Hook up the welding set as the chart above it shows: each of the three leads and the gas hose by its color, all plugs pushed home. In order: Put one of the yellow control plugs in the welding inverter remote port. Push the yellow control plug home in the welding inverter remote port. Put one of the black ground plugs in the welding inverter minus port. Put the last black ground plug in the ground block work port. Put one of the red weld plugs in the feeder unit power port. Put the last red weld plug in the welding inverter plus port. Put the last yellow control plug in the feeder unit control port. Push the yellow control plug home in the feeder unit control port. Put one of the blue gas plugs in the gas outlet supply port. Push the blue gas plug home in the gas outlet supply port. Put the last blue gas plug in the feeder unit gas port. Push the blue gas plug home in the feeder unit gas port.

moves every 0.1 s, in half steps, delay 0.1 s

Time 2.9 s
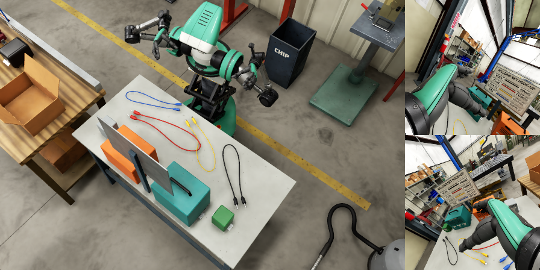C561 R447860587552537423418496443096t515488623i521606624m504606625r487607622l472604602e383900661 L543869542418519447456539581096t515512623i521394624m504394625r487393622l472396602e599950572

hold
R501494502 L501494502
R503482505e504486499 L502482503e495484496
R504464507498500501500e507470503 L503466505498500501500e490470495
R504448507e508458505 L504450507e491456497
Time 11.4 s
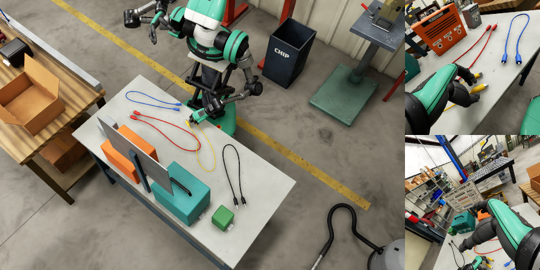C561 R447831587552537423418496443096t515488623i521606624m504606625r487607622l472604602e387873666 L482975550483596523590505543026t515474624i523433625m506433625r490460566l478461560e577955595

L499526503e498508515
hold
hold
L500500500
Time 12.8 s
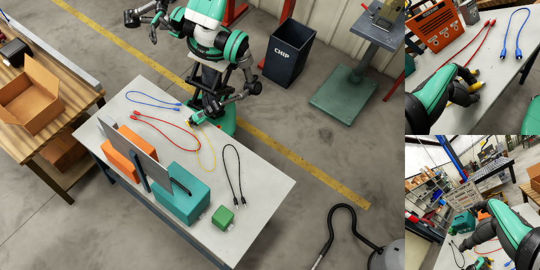C561 R447831587552537423418496443096t515488623i521606624m504606625r487607622l472604602e387873666 L481980551484596522590505543025t515473624i523434625m507433625r490460566l478461560e576957597

Lt500495500i500505500m500505500
Li500505500
Lt501487496i499505498m499506498r500500499l500500499
Lt503472488i498512495m499512494r500500497l501500497
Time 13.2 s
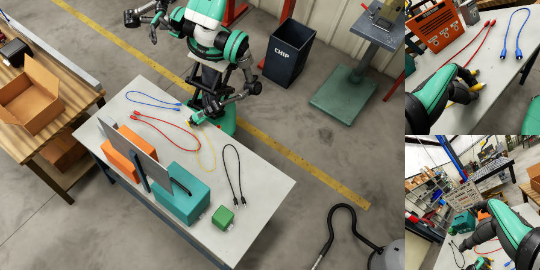C561 R447831587552537423418496443096t515488623i521606624m504606625r487607622l472604602e387873666 L481980551484596522590505543015t515468625i524439626m507438626r490460566l478461560e576957597

Lt504467484i498514494m499515492
Lt504471486r500500497l501499497
Lt504469486i497517494m499517492r500500497l501500498
Ll500500498
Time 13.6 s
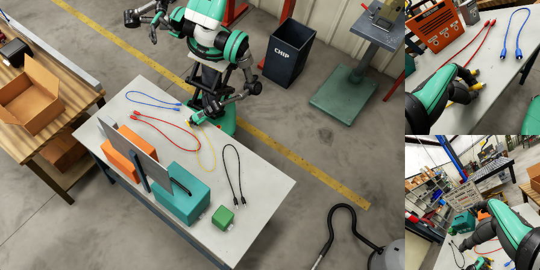C561 R447831587552537423418496443096t515488623i521606624m504606625r487607622l472604602e387873666 L481980551484596522590505543011t515465624i524439625m507438625r490460563l479461556e576957597

Lt504470486r500500497l500500498
Lt503472487i498515494m498515493l500500498
L503492498503496501500t503475490i499514495m498514494r500499497l500499498
L508474495508490502500t502476490i499513495m498513494l500499498
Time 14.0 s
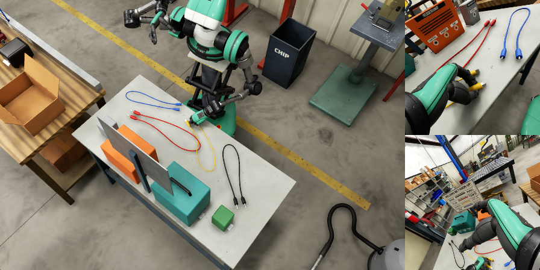C561 R447831587552537423418496443096t515488623i521606624m504606625r487607622l472604602e387873666 L481980551484596522590505543011t515465624i523439625m507439625r490460559l479460554e576957597

L515454490515484502500t502479492i498511496m499512495r500499498l500499498
L520440487521478503500t501485495i498508497m499509496r500499498
L524442485527474504500l500499499
L527454483528472503500r499499499
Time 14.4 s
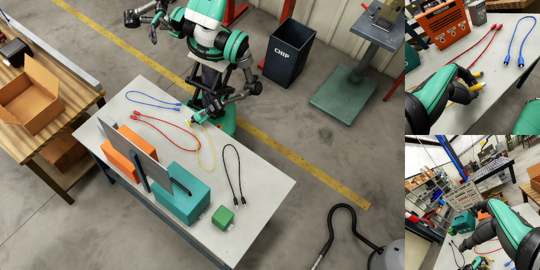C561 R447831587552537423418496443096t515488623i521606624m504606625r487607622l472604602e387873666 L484972549480593530585502553012t515466624i523439625m506439625r490459557l478459551e577956596

L527468483528472503500t502482494i499509497r499498499
L527478483528472503500t502480493i499510497m500510496
L528486485528472503500
L528488485528472503500
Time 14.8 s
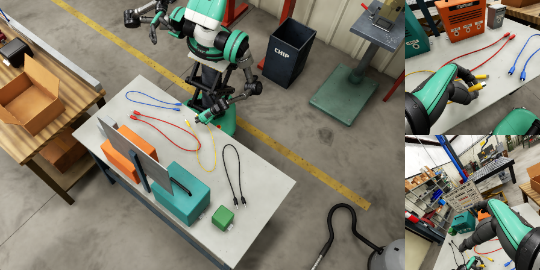C561 R447831587552537423418496443096t515488623i521606624m504606625r487607622l472604602e387873666 L489965546469585542573492568012t515466624i524439625m506439625r490457556l478458551e577956596

L528492485528472503500
L528494485528472503500t502481493
L528496485528470503500
L526494486528470503500t502482494i498509497
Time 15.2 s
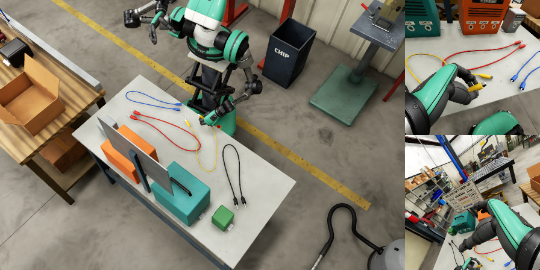C561 R447831587552537423418496443096t515488623i521606624m504606625r487607622l472604602e387873666 L495962544458575551558479579012t515466624i524439625m506439625r490457556l478458551e578957598

L527496487528472503500t502483494
L529496486528472503500
L529498486528472503500
L528496485528472503500
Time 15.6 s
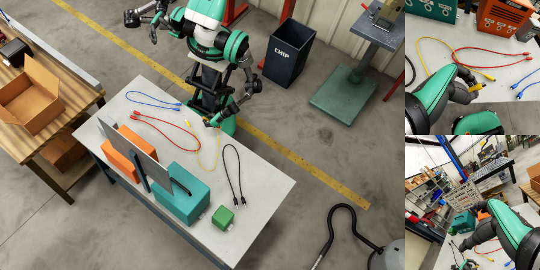C561 R447831587552537423418496443096t515488623i521606624m504606625r487607622l472604602e387873666 L500961541445563555542464583012t515466624i523439625m506439625r490457556l478458551e578958601

L526498486528472503500e493508511
L527498487528472503500
L529498489528472503500
L529498489528472503500
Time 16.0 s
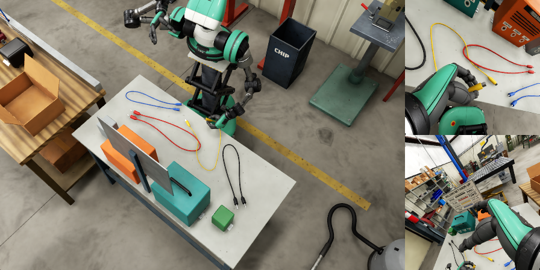C561 R447831587552537423418496443096t515488623i521606624m504606625r487607622l472604602e387873666 L505960538432550553526449582012t515466624i523439625m506439625r490457556l478458551e577959603

L527500487528472503500
L527500487528470503500
L527500487528470503500
L527500490528472503500
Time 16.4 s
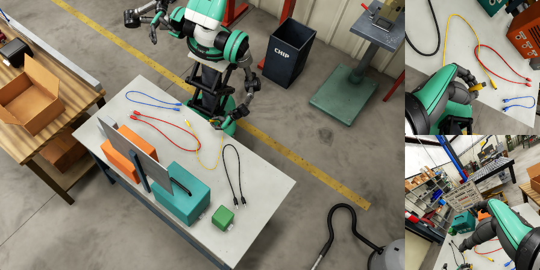C561 R447831587552537423418496443096t515488623i521606624m504606625r487607622l472604602e388873666 L510960535420538547512433574012t515466624i523439625m506439625r490457556l478458551e577960605

L527500490528472503500
L527500490528472503500
L527500487528472503500
L527500490528472503500
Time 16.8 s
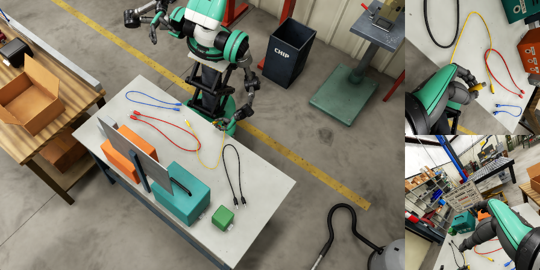C561 R447831587552537423418496443096t515488623i521606624m504606625r487607622l472604602e387873666 L516959533411527536500420560012t515466624i523439625m506439625r490457556l478458551e576960607

L527500490528472503500
L527500490528472503500
L524500489525472503500
L521500492523476502500e516496506
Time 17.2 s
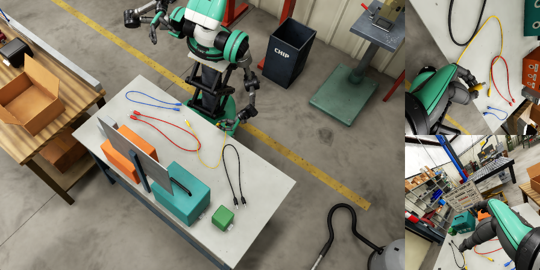C561 R447831587552537423418496443096t515488623i521606624m504606625r487607622l472604602e387873666 L521959530404518522492410542012t515466624i523439625m506439625r490457556l478458551e576961608

L517500494518482503500e525490506
L513500494513488501500e518492503
L508500497507492500500
hold
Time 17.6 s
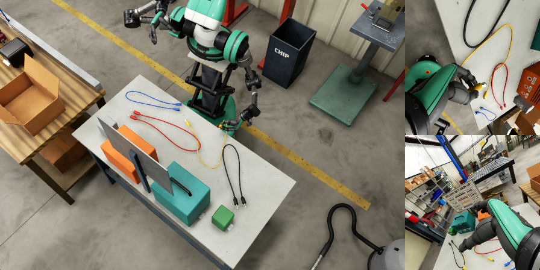C561 R447831587552537423418496443096t515488623i521606624m504606625r487607622l472604602e387873666 L525959528402515510489405528012t515466624i523439625m506439625r490457556l478458551e579960609

hold
hold
hold
B501502498
B503510489
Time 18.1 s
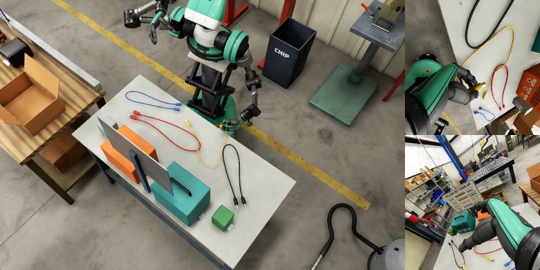C561 R447831587552537423418496443096t515488623i521606624m504606625r487607622l472604602e387873666 L525959528401515509488404527012t515466624i523439625m506439625r490457556l478458551e579960609

B507522476
L504502495501500502500 B511535462
B515546451
B518555442
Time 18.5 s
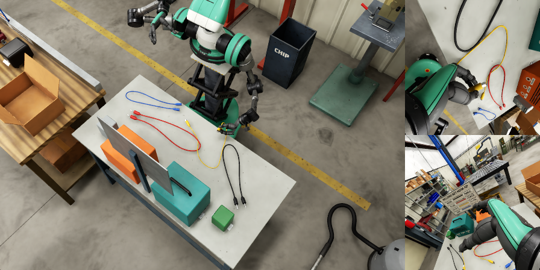C561 R447831585546536419414496450096t515488623i521606624m504606625r487607622l472604602e393873667 L521959520402515516490404528012t515466624i523439625m506439625r490457556l478458551e581960599

L502502496 B520560435
B522563431
B523564430
B522562432
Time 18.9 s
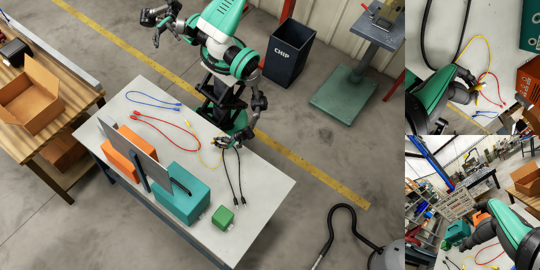C561 R451831575530537412406496466096t515488623i521606624m504606625r487607622l472604602e412873668 L511959498407514534496404529012t515466624i523439625m506439625r490457556l478458551e584960567

B519557437
B516550446
B513540457
B509528470
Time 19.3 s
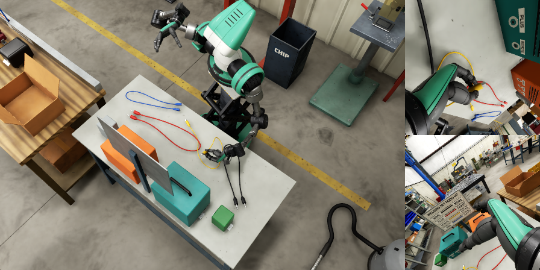C561 R453831566515537408402496483096t515488623i521606624m504606625r487607622l472604602e430873665 L499960481414514549501404529012t515466624i523439625m506439625r490457556l478458551e582960536

B505515483
hold
hold
hold
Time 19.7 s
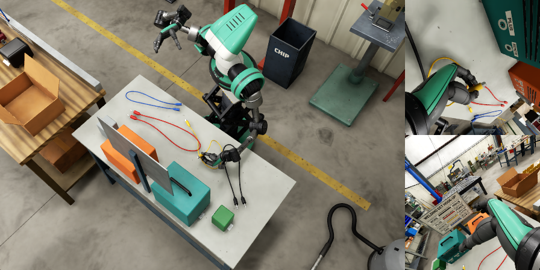C561 R452831565511537408401496487096t515488623i521606624m504606625r487607622l472604602e435873663 L494960477416514553502404529012t515466624i523439625m506439625r490457556l478458551e579960525

hold
hold
hold
hold
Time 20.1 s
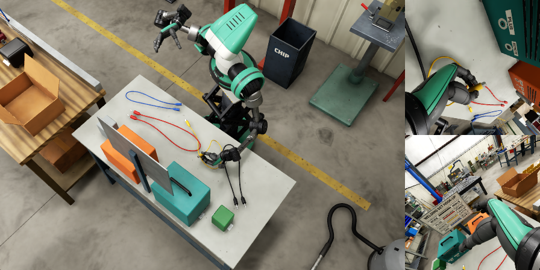C561 R452831565511537408401496487096t515488623i521606624m504606625r487607622l472604602e435873663 L495960477416514553502404529012t515466624i523439625m506439625r490457556l478458551e580960525

hold
hold
hold
L483512481508492498500
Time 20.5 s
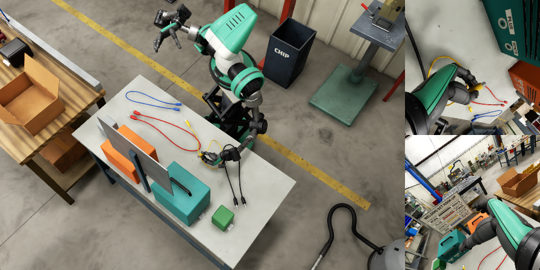C561 R452831566511537408401496487096t515488623i521606624m504606625r487607622l472604602e435873663 L495959478416514553502404529012t515466624i523439625m506439625r490457556l478458551e580960526

L467526462516484496500
L457532451520478493500
L457532451518478492500t501481493i499510496m499511494
L456532453518478492500t501478492i499512496m499512494
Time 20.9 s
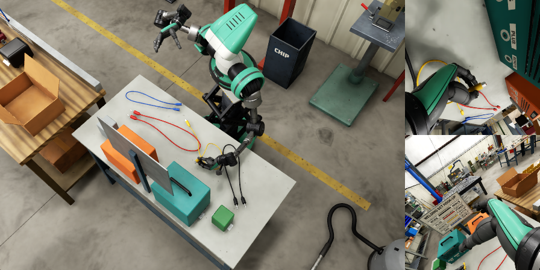C561 R452831565511537408401496487096t515488623i521606624m504606625r487607622l472604602e435873663 L488964470411511545497402518012t515466624i523439625m506439625r490457556l478458551e575959522

L459530455518480492500t502475490i498513495m499514493
L475520471512486495500t502473489
hold
L500500500t502477491i498511496m500513494
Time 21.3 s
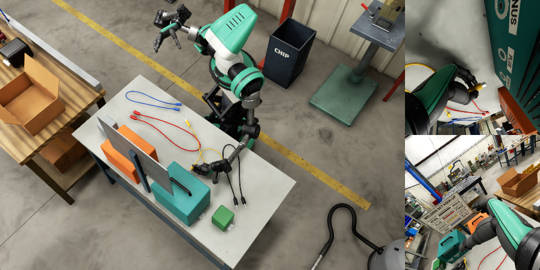C561 R452831565511537408401496487096t515488623i521606624m504606625r487607622l472604602e435873663 L481970462407511536491401507011t514466624i523440625m506439625r490457556l478458551e567958517

Lt502482494i499509497m500510496
hold
hold
hold
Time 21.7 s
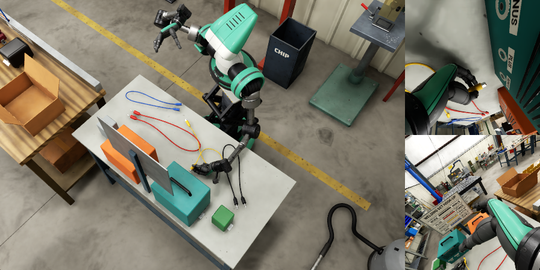C561 R452831566511537408401496487096t515488623i521606624m504606625r487607622l472604602e435873663 L481969462407511536491401508012t514466624i523440625m506439625r490457556l478458551e567958518

L492502505504502500500
L486504508506504501500
L486504504t502483494i499508497
L492502498
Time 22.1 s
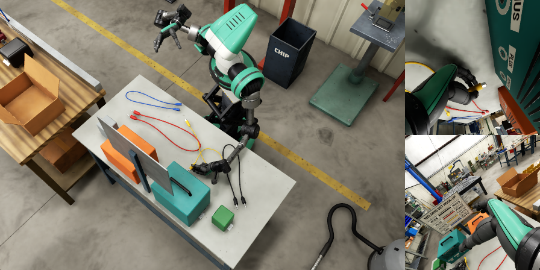C561 R452831565511537408401496487096t515488623i521606624m504606625r487607622l472604602e435873663 L479970463408509538492400505012t514466624i524440625m506439625r490457556l478458551e566958517

hold
hold
Lt502482493i498509497
hold
L498498499t502481493m500511495
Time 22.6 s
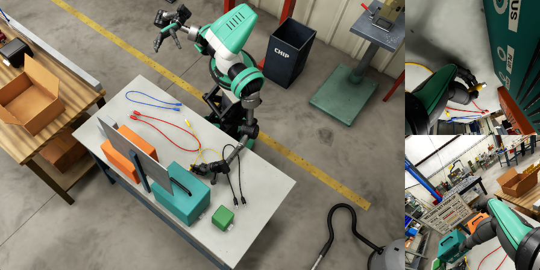C561 R452831565511537408401496487096t515488623i521606624m504606625r487607622l472604602e435873663 L479970463408509538492400505012t514466624i524440625m506439625r490457556l478458551e566958517

L491500492500494500500t502479493i499510497
L483500485500488500500t502478492i499511496m499512494
L476500481500484500500
L474498480499482502500t502479492i498510496
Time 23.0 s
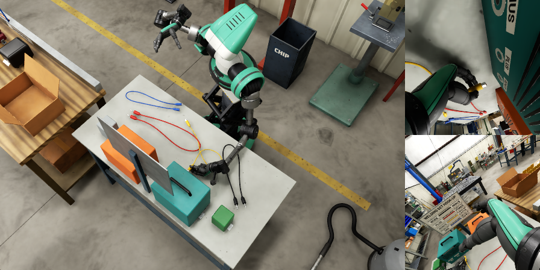C561 R452831565511537408401496487096t515488623i521606624m504606625r487607622l472604602e435873663 L477970461406509534492400505012t514466624i524440625m507439625r490457556l478458551e564958517

L476500481499482502500
L478500482499484502500
L483500485
L488498488
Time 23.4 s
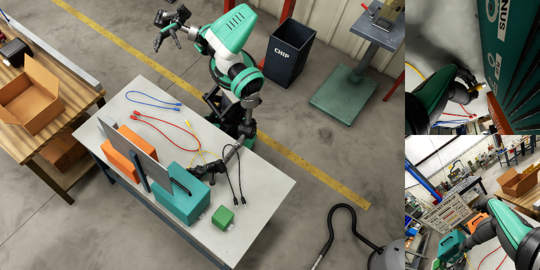C561 R452831565511537408401496487096t515488623i521606624m504606625r487607622l472604602e435873663 L472970457403509523492400504012t514466624i523440625m506439625r490457556l478458551e561958517

L494500490
L495500492
L495498492
L497498494
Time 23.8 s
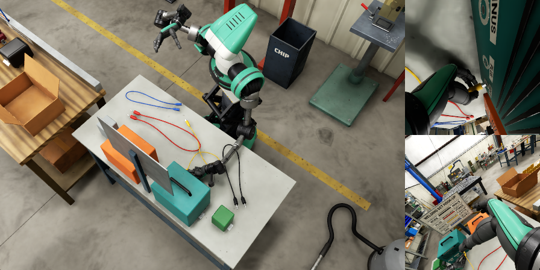C561 R452831565511537408401496487096t515488623i521606624m504606625r487607622l472604602e435873663 L470970455403508522492400504012t514466624i523440625m506439625r490457556l478458551e560958516

L500500493
L502498492t502478492
L503498490t503476491i498512496m500513494
L502498489t504472488i498513495m500514493
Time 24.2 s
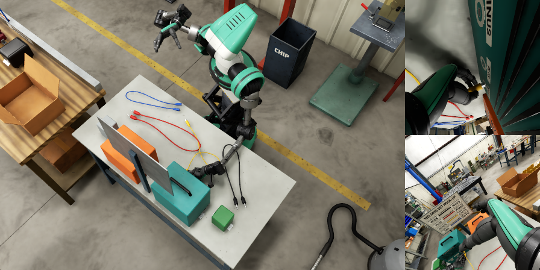C561 R452831566511537408401496487096t515488623i521606624m504606625r487607622l472604602e435873663 L470970453403509522492400504012t514466624i523440625m506439625r490457556l478458551e559957515

L501498491t504469486i498515494m499516492
Lt505469486m499516492
hold
Lt505470487
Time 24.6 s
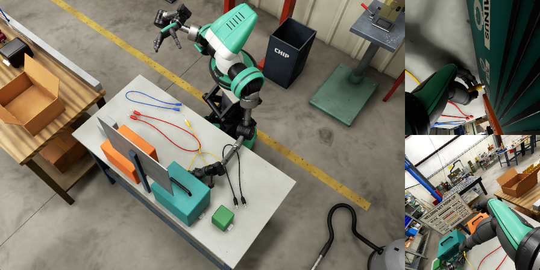C561 R452831566511537408401496487096t515488623i521606624m504606625r487607622l472604602e435873663 L470970453403509522492400504011t513466624i523440625m505440625r490457556l478458551e559957514

Lt506466484i497516493m499517491
L499496490t506462480i497518492m498519490
L496494486t506461479i497519492m498520489
L495494485t507461479
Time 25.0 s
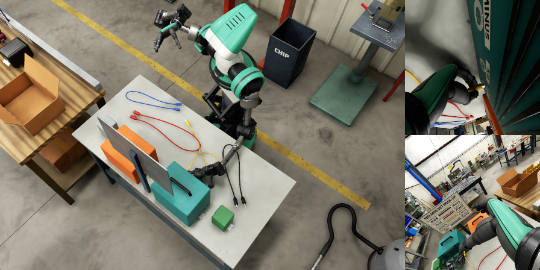C561 R452831566511537408401496487096t515488623i521606624m504606625r487607622l472604602e435873663 L470970453403509522492400504011t514466624i523441625m506440624r490457556l478458551e559957514

L491496488m503521488
L490496489
L488496488
L486494485
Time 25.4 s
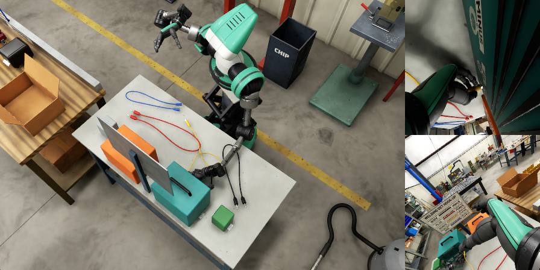C561 R452831566511537408401496487096t515488623i521606624m504606625r487607622l472604602e435873663 L470970451403509522492400504009t511465624i524443624m502440624r490457556l478458551e558956513

L484494484
Lt510461479m503519491
hold
hold
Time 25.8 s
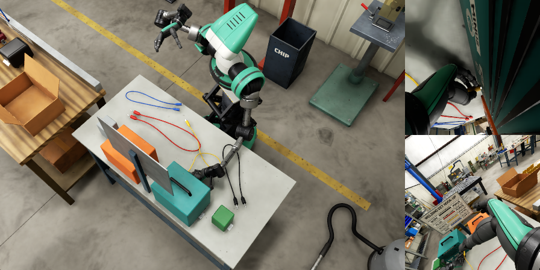C561 R453830566511537408401496487096t515488623i521606624m504606625r487607622l472604602e435873663 L470970450403509522491400504008t509465623i523444624m501439625r490457556l478458551e557955512

L494498499
L499500506t509470486i498512495m505516492
L499502506t502489497i499504499m502506498
Lt497502500i499500500m499500500
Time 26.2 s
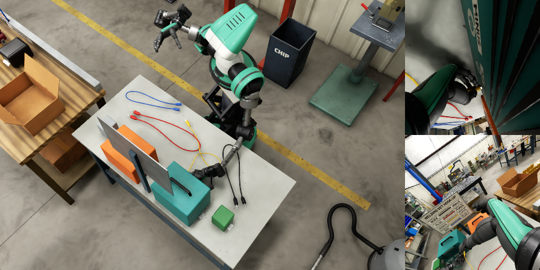C561 R452831565511537408401496487096t515488623i521606624m504606625r487607622l472604602e435873663 L470970450403509522492400504008t512464623i524444624m503438625r490457556l478458551e558956512

Lt497502500i499498500m498500499
Lt498502500i500497500m499499499
Lt499502500i500497500m499499499
Lt501508500i500493501m500495500r500501502l500501501
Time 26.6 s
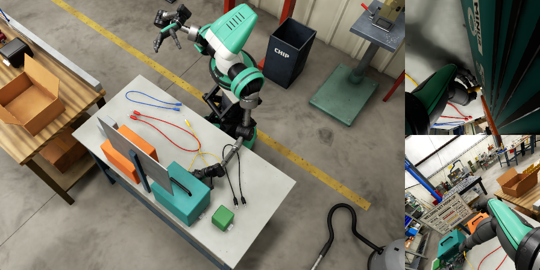C561 R452831565511537408401496487096t515488623i521606624m504606625r487607622l472604602e435873663 L469970450403509522492400504013t509467624i523441624m500436625r490457556l478458551e558956513

Lt504510500i500490501m502492500r500502504l500502504
Lt505506500i500491501m503494500r500501503l501503504
Li500497500m504499500r500501506l501501505
L502498501t502499500m503502500
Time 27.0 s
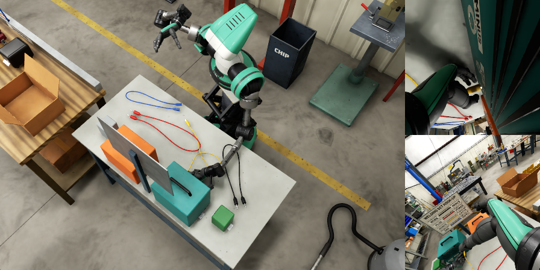C561 R452831566511537408401496487096t515488623i521606624m504606625r487607622l472604602e435873663 L469970450403508522492400504030t513476624i523431625m503429625r490459559l478461555e558956513

L503498506499498502500t502499501i500501500m503502500r500500504l501500503
L505498512498496503500r500500502
L506498510r500500502l500500502
hold
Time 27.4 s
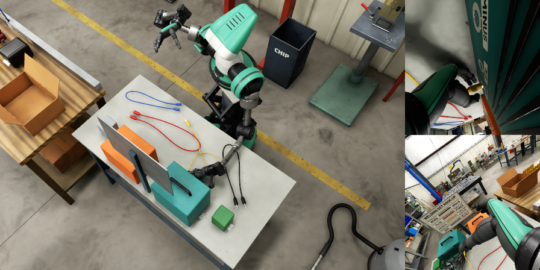C561 R452831565511537408401496487096t515488623i521606624m504606625r487607622l472604602e435873663 L470970452402507520493400505028t515475624i523432625m506431625r490459564l479461558e559957515

Ll500500501
Lr500501501
L497500501
L496502502
L498504503
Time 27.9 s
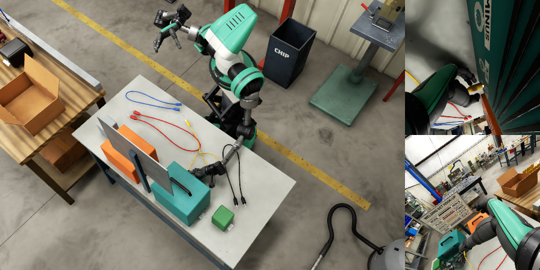C561 R452831565511537408401496487096t515488623i521606624m504606625r487607622l472604602e435873663 L470970452402507520494400505028t515474625i523432625m506431625r490460566l478461559e559957515

hold
L499500502
Lt500497500i500501500m500502500
Lt500495500i500507500m500508500
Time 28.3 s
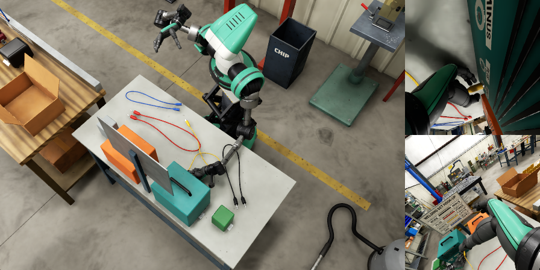C561 R452831565511537408401496487096t515488623i521606624m504606625r487607622l472604602e435873663 L470970453402507520494400505028t515474625i523432625m506431625r490460566l478461560e559958516

Lt500495500i500509500m500510500
Lt500495500i500504500m500505500
Lt500496500i500499500m500499500
Lt500494498i500503499m500503499
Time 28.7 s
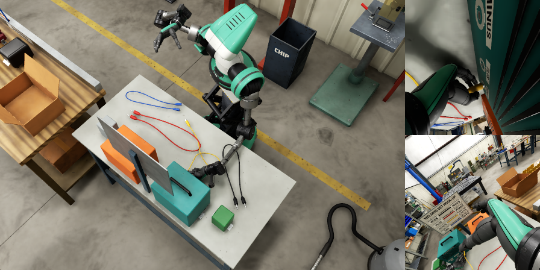C561 R452831565511537408401496487096t515488623i521606624m504606625r487607622l472604602e435873663 L470970453402507520494400505016t515469625i524438625m506438625r490460566l478461559e559958516

Lt502479492i498512496m499512495r500499498l501500498
Lt504466483i497520493m499519491r500500497
Lt505462479i497521491m499520489r500500497l501500497
Lr500500497
Lt505464481r500500497l501500497
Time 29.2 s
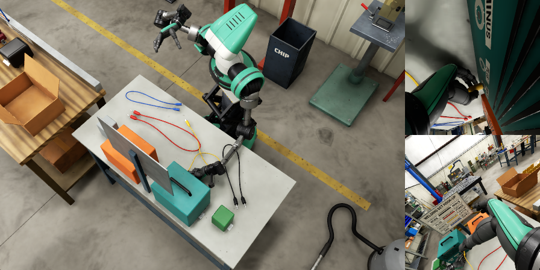C561 R452831565511537408401496487096t515488623i521606624m504606625r487607622l472604602e435873663 L470970453402507520494400505011t515465623i524440625m506440625r490460563l479461557e559958516

Lt504467483i494519492m499518490r500500497
Lt503470486i494517494m500517492r500500497l500499498
Lt503474488i496515494m501515493r500499497l500500498
Lt504475489i498515494m502514493l500499498
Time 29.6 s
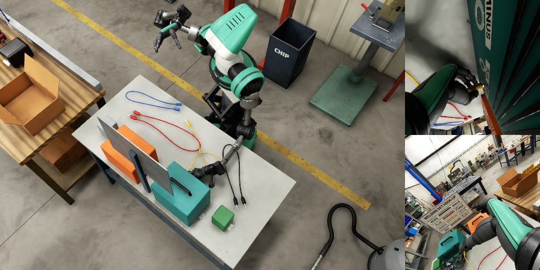C561 R452831565511537408401496487096t515488623i521606624m504606625r487607622l472604602e435873663 L470970452402507520494400505010t515465623i523439625m504440625r490460560l479461554e559957516

L497498498t504466483i497520491m498519490r500499498l500499498
L493496496t504464481i496521491m499520489
L490494494r500499499l500499499
L489494491t506464480m506519489r500499499l500499499
